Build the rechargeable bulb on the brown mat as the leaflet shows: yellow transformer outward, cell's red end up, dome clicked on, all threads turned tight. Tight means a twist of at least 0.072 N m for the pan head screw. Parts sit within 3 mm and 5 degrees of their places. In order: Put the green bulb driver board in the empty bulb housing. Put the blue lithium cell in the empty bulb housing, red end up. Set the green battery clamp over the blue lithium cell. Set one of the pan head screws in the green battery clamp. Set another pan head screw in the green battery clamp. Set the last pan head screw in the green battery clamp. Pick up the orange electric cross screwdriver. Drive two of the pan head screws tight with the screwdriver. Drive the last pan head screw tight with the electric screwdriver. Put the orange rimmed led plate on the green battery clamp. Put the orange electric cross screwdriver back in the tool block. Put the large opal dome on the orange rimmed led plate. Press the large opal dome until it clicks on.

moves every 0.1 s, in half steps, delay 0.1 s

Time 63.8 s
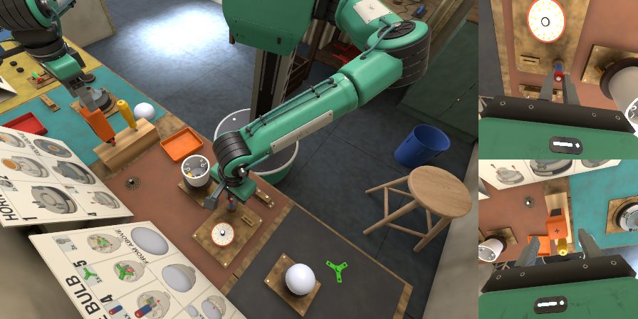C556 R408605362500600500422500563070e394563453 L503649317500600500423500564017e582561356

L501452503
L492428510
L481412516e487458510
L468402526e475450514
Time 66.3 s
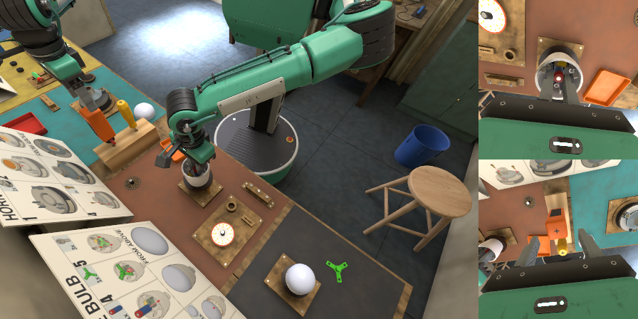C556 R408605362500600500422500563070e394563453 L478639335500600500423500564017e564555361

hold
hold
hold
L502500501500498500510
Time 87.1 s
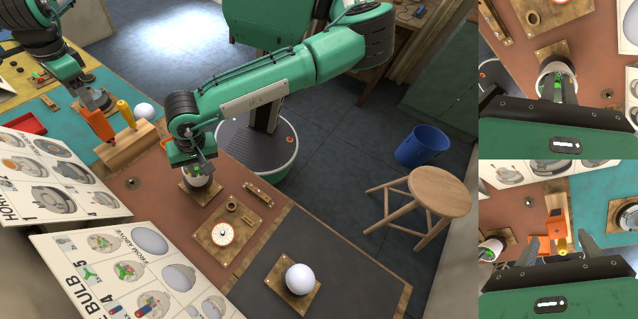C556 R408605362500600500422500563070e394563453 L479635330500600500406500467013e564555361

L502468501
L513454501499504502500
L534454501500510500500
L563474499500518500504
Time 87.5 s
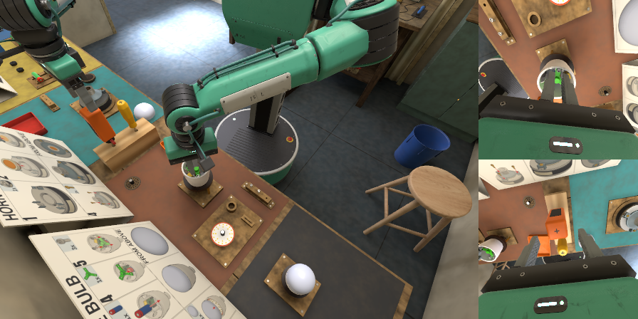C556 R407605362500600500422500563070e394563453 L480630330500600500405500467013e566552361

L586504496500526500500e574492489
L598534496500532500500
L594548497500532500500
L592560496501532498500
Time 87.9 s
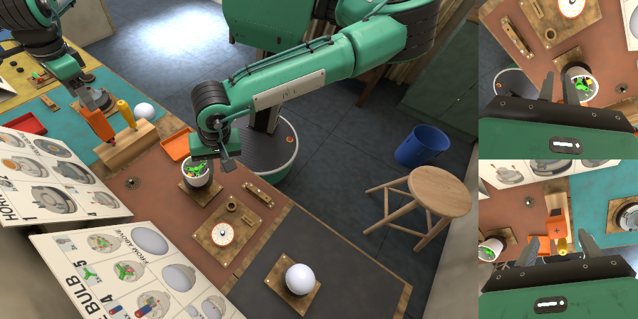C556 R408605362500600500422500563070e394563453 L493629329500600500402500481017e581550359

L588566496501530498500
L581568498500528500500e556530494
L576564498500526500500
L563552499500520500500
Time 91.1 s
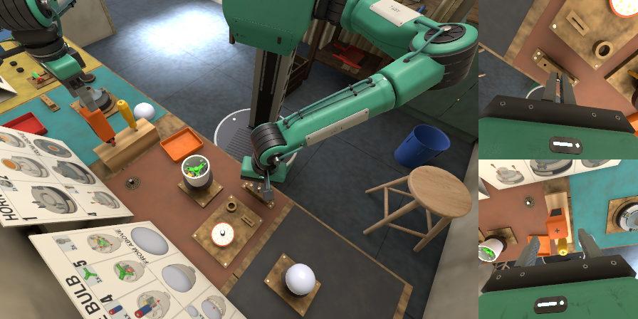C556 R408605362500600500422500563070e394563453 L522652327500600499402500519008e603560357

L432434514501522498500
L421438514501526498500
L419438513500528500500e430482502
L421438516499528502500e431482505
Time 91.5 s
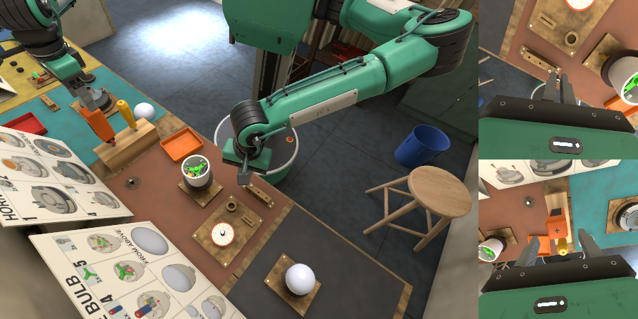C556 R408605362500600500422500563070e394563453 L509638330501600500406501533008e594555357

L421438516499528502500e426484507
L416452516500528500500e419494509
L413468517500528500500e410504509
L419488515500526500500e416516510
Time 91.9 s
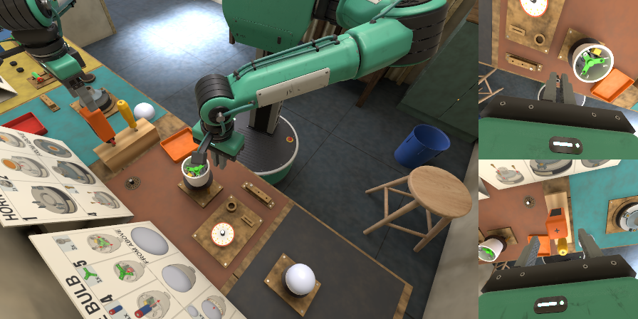C556 R408604362500600500422500563070e394563453 L492626332500600500414500551008e580551359

L433502512499524502500e432520509
L458512509499516502500
L483518506
L497514501
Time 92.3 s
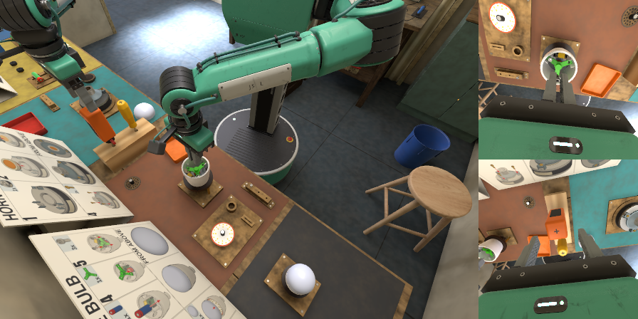C556 R407605362500600500422500563070e394563453 L478626335500600500424500565008e566553361

hold
hold
hold
L510502508
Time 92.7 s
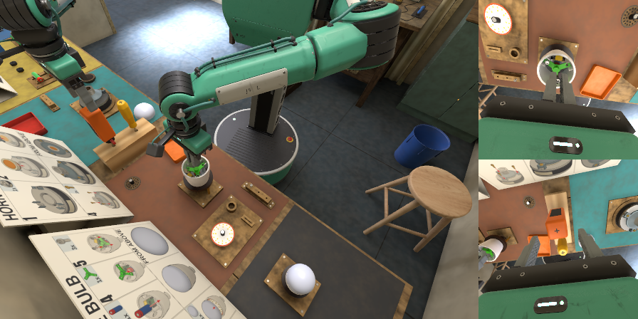C556 R408605362500600500422500563070e394563453 L477628335500600500424500565008e565554360

L516508513
L521512517
L519512516
L513512510
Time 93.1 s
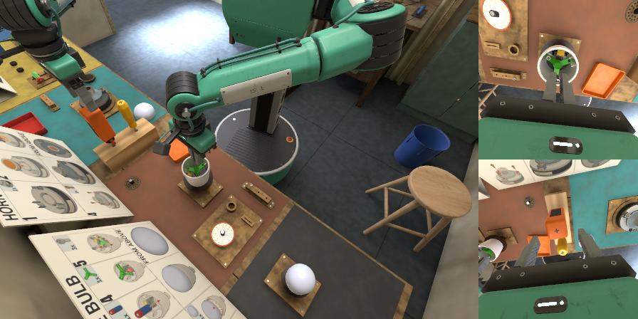C556 R408605362500600500422500563070e394563453 L480630337500600500424500565008e568554360

L505512504501500498500
L502512501
L502512501
L504512501
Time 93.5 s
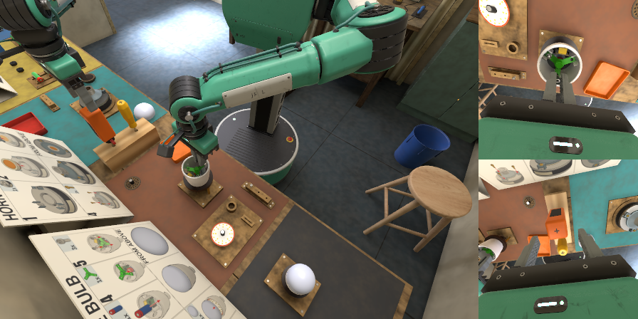C556 R408605362500600500422500563070e394563453 L481633338501600500424500565008e569556359

L503510503
hold
hold
L502498501
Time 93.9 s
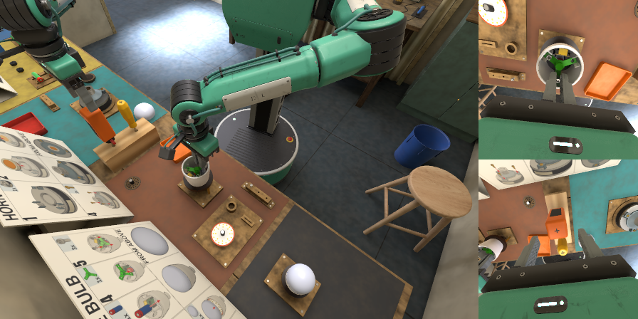C556 R408605362500600500422500563070e394563453 L481635338501600500424500565008e569557359

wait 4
L504498501
hold
hold
hold
L502498501500500500510
L502498501500500500505
hold
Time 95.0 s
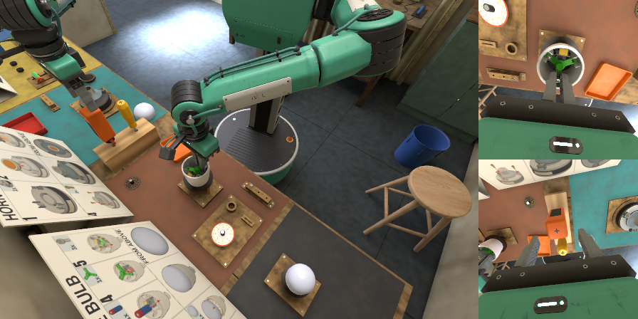C556 R408605362500600500422500563070e394563453 L481635338501600500424500565008e569557359

hold
R503506499 L503488503
R501522496 L503470503e499486504
R501546496499498502500 L511456500499504502500e507476503
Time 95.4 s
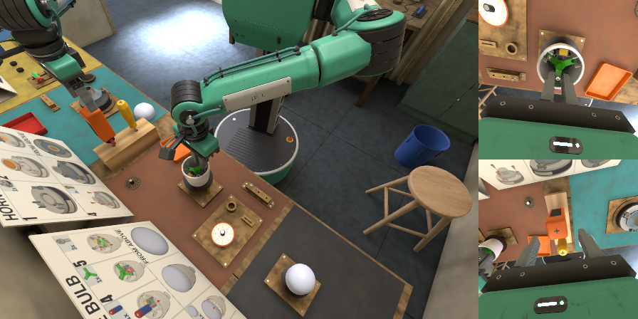C556 R408605361500600500422500563070e394563453 L481634338501600500424500565013e569557359

R503570499 L526454500500510500500
R502582501 L551470497500518500504
R502576501 L576502494500526500500
R502560501 L588530490500532500500
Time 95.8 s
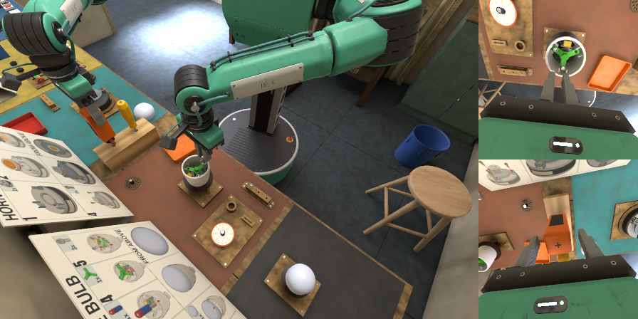C556 R408618361500600500421500562070e394569453 L486627338500600500429500570017e575552359

R504542500 L587548492500534500500e571524490
R502522501e502506494 L582560494500532500500e561528492
R501510503 L578568494500530500500e559534493
R501498503 L573570495501528498500e552538495
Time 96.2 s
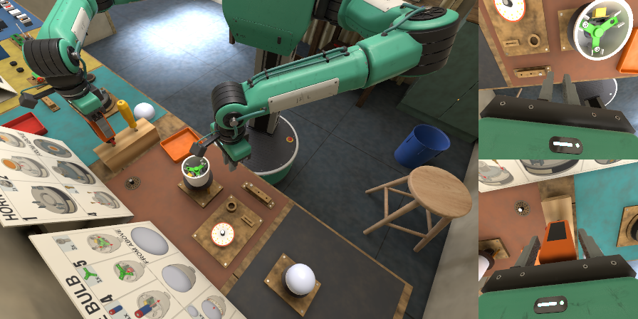C556 R408628360500600500421500562070e393574453 L501634336500600499445500583017e591555357

L567566494501526498500e546536497
L555554496500520500500e533528498
L539536499500514500500e526522500
L522518500500508500500e509512499
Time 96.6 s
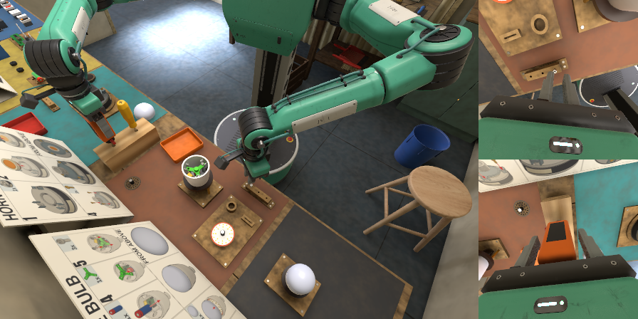C556 R408629361500600500421500562070e393573454 L517649334500600500463500593017e601562356

Le498506499
hold
hold
hold
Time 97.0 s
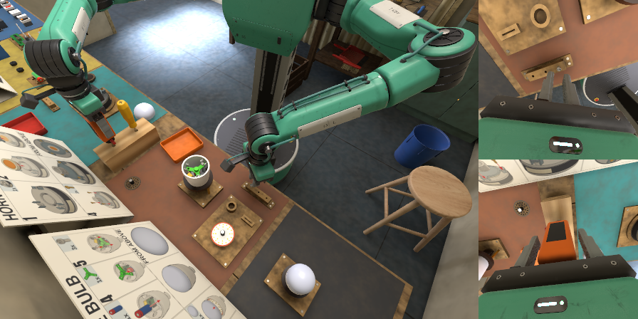C556 R408629361500600500421500562070e393573454 L519652334500600500467500594017e603563356

L501498503
hold
hold
L499498502
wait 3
L501506503
L501516503
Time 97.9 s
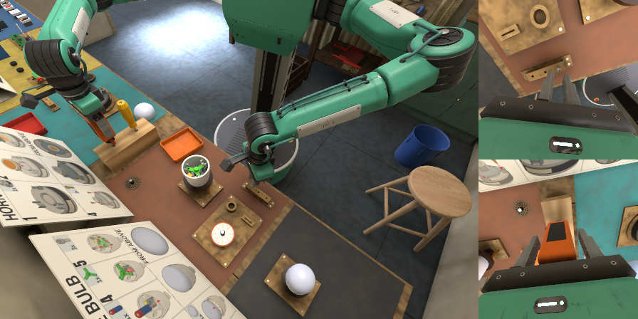C556 R408629361500600500421500562070e393573453 L519652334500600500467500594017e603563356

L501526503
L502528501
L502520501
hold
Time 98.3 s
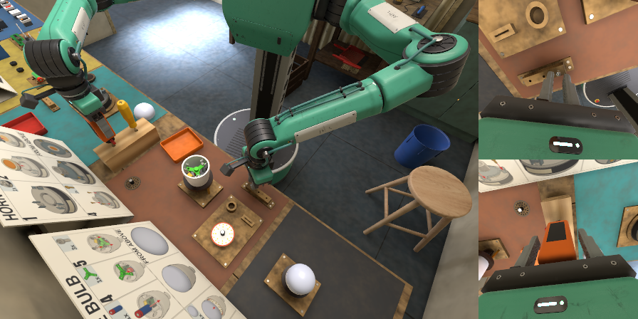C556 R408629361500600500421500562070e393573453 L519657334500600500467500594017e602566356

hold
L501498503500500500483
hold
hold
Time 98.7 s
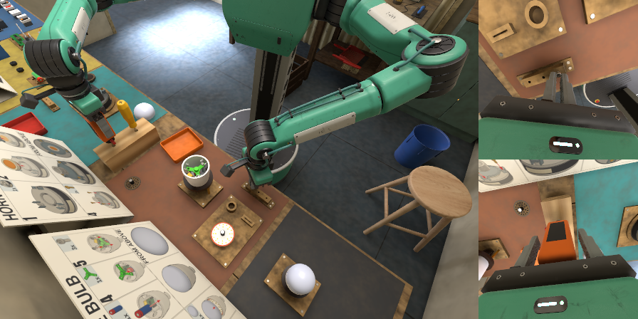C556 R408629361500600500421500562070e393573454 L519658334500600500467500594008e602566356

hold
L499496502
L499482502
L499464502
L490442503500504500500
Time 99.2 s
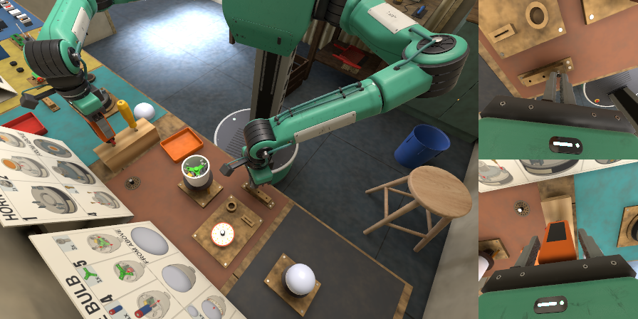C556 R408629361500600500421500562070e393573453 L519656334500600500467500594008e602566356

L475428503500510500500e482470501
L450420501500520500500e459466501
L430422502500528500500e442472500
L421424503500532500500e428476501
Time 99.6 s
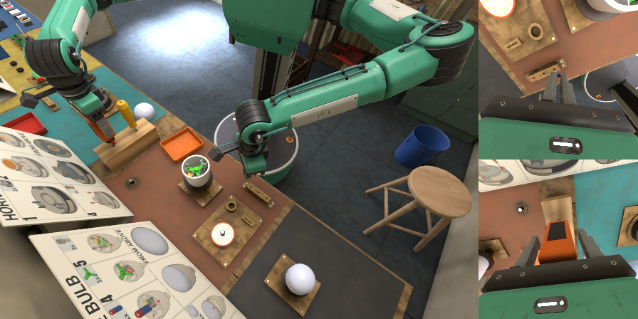C556 R408629361500600500421500562070e393573454 L512641334500600500476500597008e599559356

L417424503500532500500
L415432503500534500500
L417448503498534499500
L421472503497534501500
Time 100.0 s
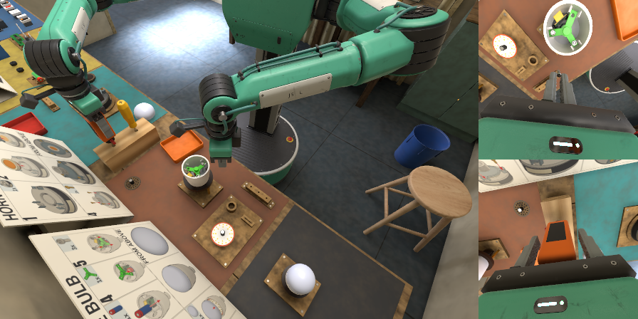C556 R408629361500600500421500562070e393573453 L494627334501600501500499600008e585555357

L430494502499532502500e425510509
L452514500500520500500
L478520502
L495516502
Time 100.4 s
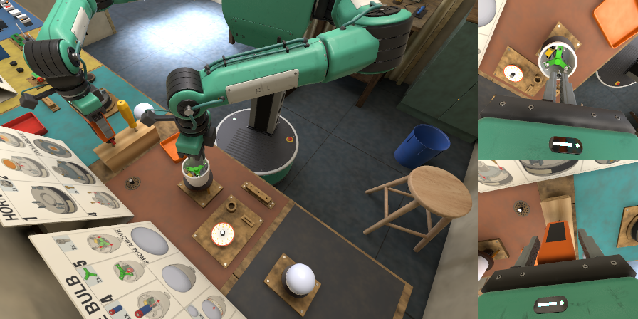C556 R407629361500600500421500562070e393573453 L481627334501600500518500598008e570556359

L502504501499500502500
hold
hold
hold
hold
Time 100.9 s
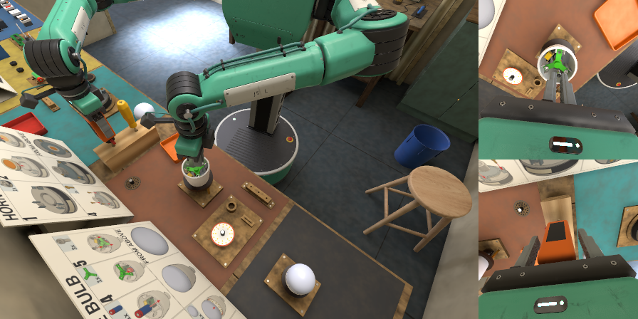C556 R408629361500600500421500562070e393573454 L481628334500600500518500598008e569557359

L504498500
hold
hold
hold
L488504504
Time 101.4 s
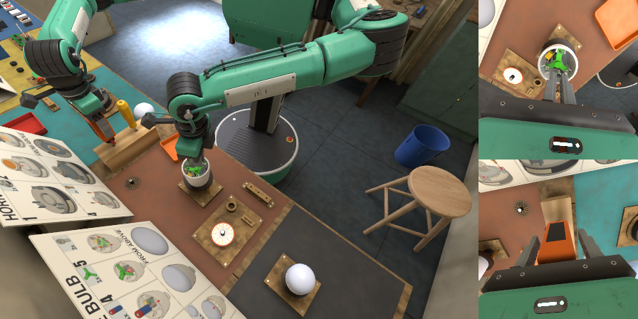C556 R408629361500600500421500562070e393573454 L481628334500600500518500598008e570557359

L474508505
L465512506
L468512504
L481512505
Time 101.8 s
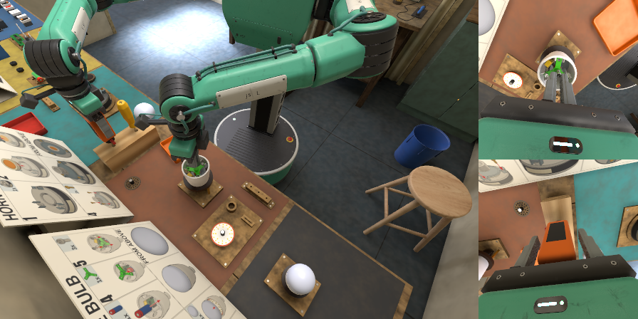C556 R408629361500600500421500562070e393573454 L477630335500600500518500598008e565559360

L495512502
L502510501
L504510501
L504510501
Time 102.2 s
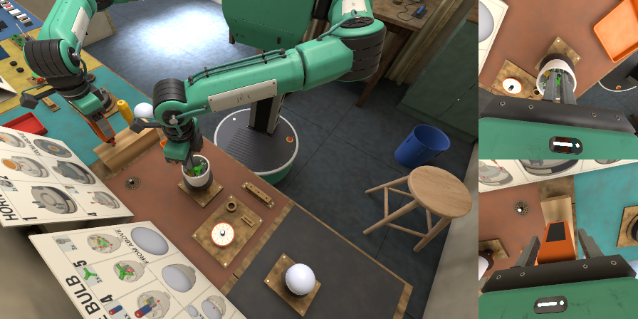C556 R408629361500600500421500562070e393573454 L473633335500600500518500598008e562561360

L504510501
L501506503
hold
hold
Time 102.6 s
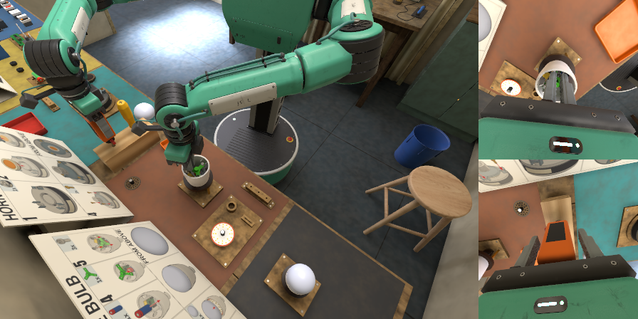C556 R408629361500600500421500562070e393573454 L473635335500600500518500598008e562562360

L504498501
hold
R502498501500502500500
R501500503500502500460 L502498501500500500510
R503500503500502500460 L502498501500500500505
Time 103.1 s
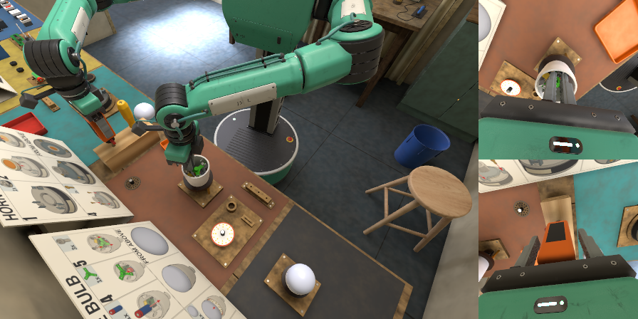C556 R407629361500600500422500562070e393573454 L474635335500600500518500598008e562562360

R503498503500500500460
R502496501500500500460
R502494501500500500490 L504494501
R504482501498500499490 L504478501e497490503
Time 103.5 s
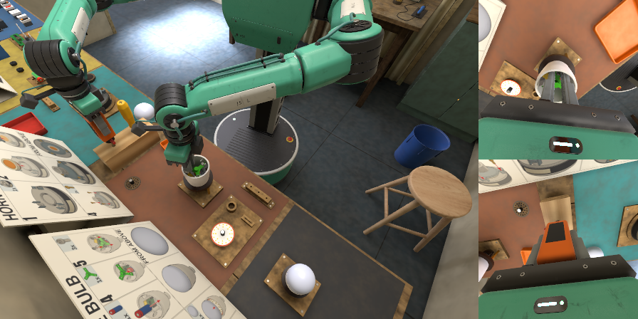C556 R407629361500600500422500563042e393573454 L473635335500600500518500598013e562562360

R504466501498500499490 L504460500e496478505
R504440501 L512450486500494500500
R504422501 L527456465500484500527
R504416501 L544480438500474500500
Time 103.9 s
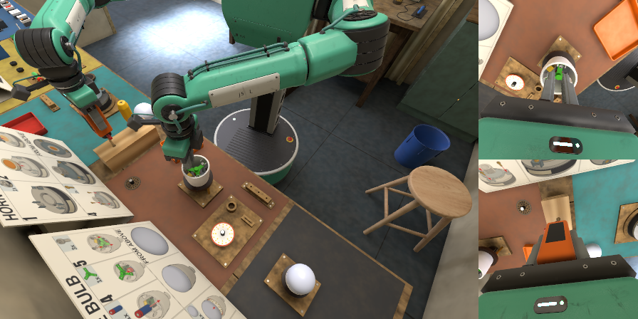C556 R407621361500600499422501563042e393571454 L475628333501600500515500599014e563558360

R509418499 L556504419499466502500
R530424490 L559526412499464502500e514526491
R554430478 L558538415500466500500e505534493
R581448465 L553554422500468500500e498546495
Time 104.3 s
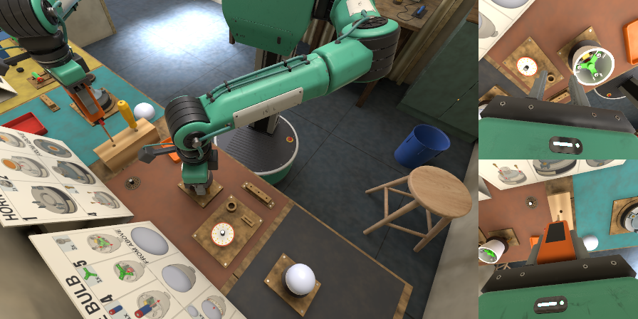C556 R411605359500600500422501563042e395563452 L485630316500600500492500600040e567560359

R599466458 L550568429500470500500e491554496
R607476454 L543572435498474499500e483556500
R606476456 L538566444497478501500e478554500
R606474456 L528548462497482501500
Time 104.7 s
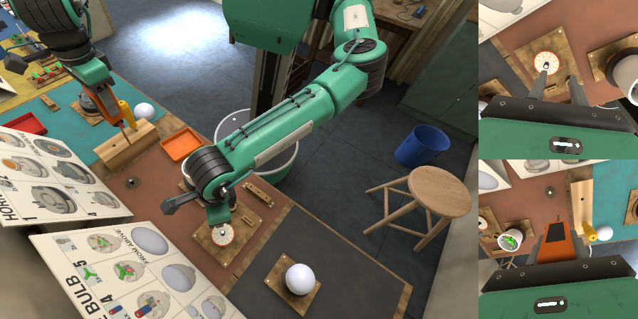C556 R431599350500600500422500563042e404559441 L495644301501600501471500596040e567569358

R605476458500500500500 L520528478498488499500
R606474456 L509508488
R606476456
R606480456
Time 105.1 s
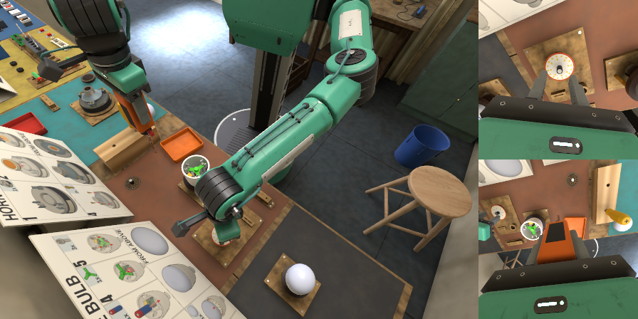C556 R450595341500600500422500563042e419556429 L498650296501600500465500594040e566575358

R605484458
R601492458
R593500462
R562512475
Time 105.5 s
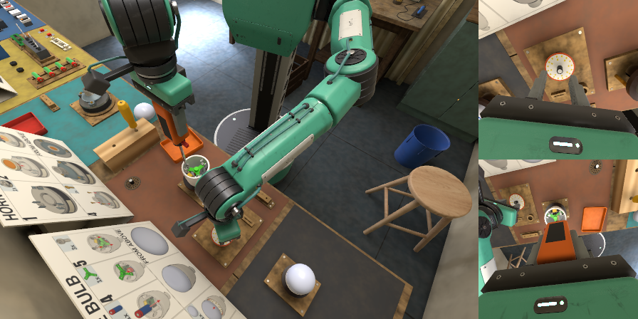C556 R472592332500600500422500563042e439554418 L498650296501600500465500594040e566575358

R530520490
R504516500
hold
hold
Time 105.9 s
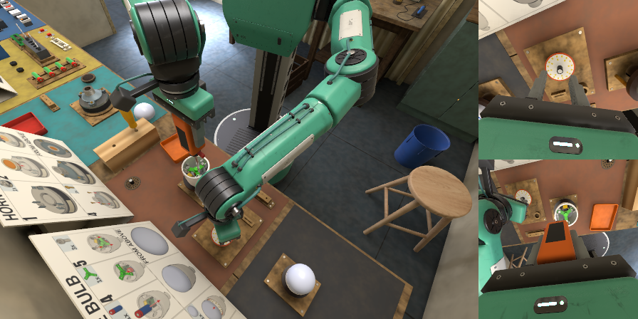C556 R480596327500600500422500563042e448556414 L498650296501600500465500594040e565575358

hold
hold
hold
R498496506
R497496507 L500496506
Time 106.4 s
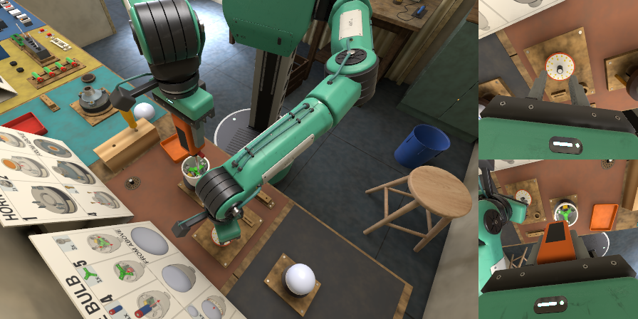C556 R480596327500600500422500563042e447556414 L498650296500600500465500594040e566575358

hold
hold
L500498504
hold
R499502504
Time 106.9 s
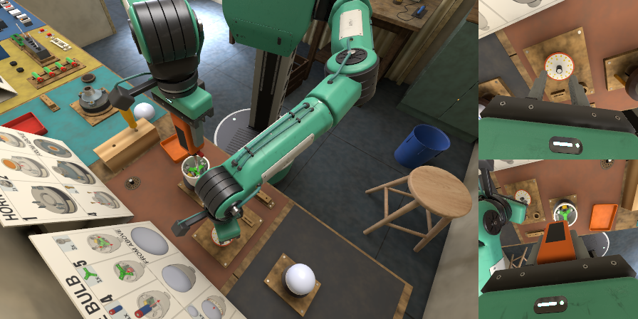C556 R480596328500600500422500563042e447556415 L498650296501600500465500594040e566575358

R496514500
R494522500
R496524500
R499522504
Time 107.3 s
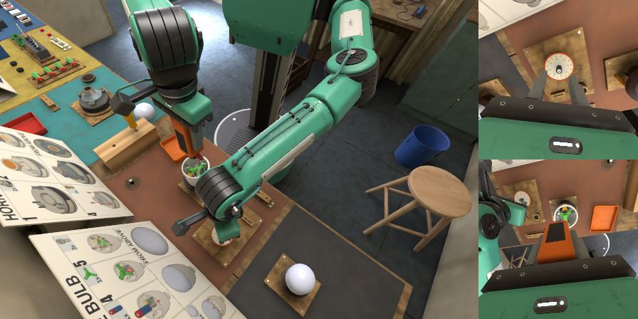C556 R479599327500600500422500563042e446557414 L498650296501600500465500594040e566575358

R500520506
R500518506
R499518504503500499500
R497518501
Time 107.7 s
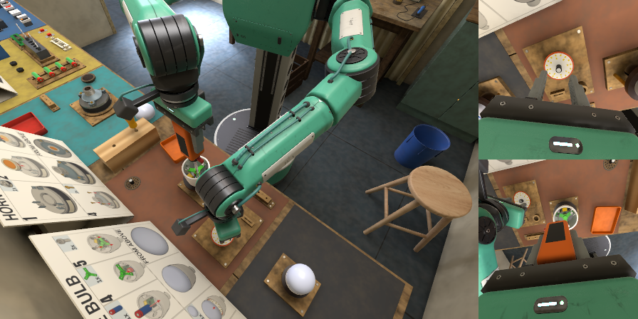C556 R479601328500600498422501563042e445559415 L498649297500600500465501594040e566575358

hold
hold
hold
hold
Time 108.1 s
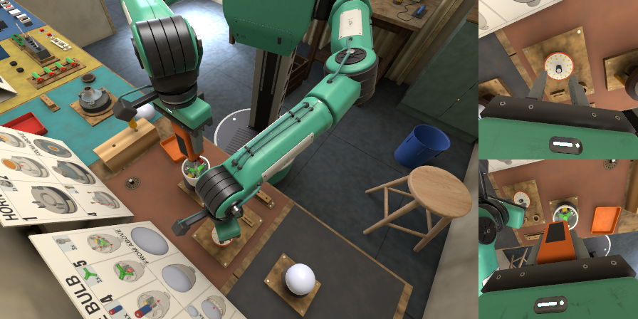C556 R479601327500600499422501563042e446559414 L498650296500600500465500594040e565575358

hold
hold
hold
hold
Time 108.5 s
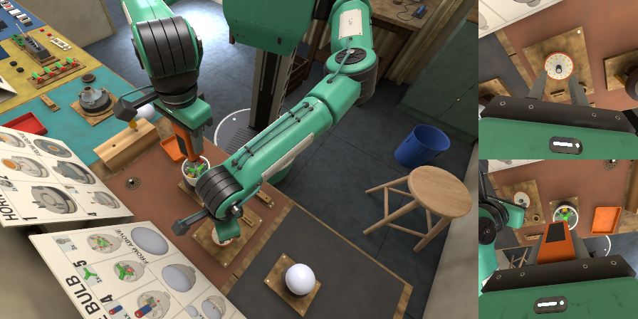C556 R479602327500600499422501563042e446559414 L498650296500600500465500594040e565575358

hold
hold
hold
hold
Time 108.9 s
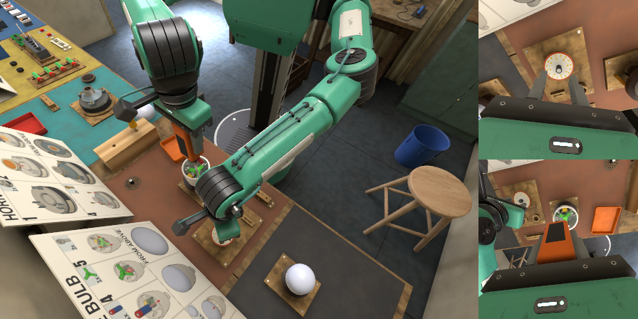C556 R479602327500600499422501563042e445559414 L498650296500600500465500594040e565575358

hold
hold
hold
hold
